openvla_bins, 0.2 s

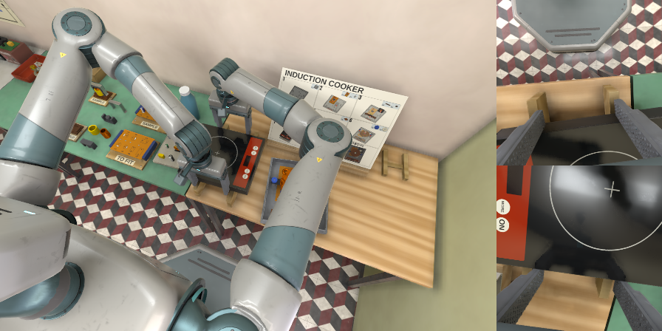R -52 -133 929, 5 46 88, -95 -25 18, 100. L -124 67 823, 3 50 87, -95 -25 18, 100. Base. Camera 828, -3 -48 -87

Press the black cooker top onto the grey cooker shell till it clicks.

128 127 126 128 128 128 199 128 127 125 128 128 128 200 128 128 128
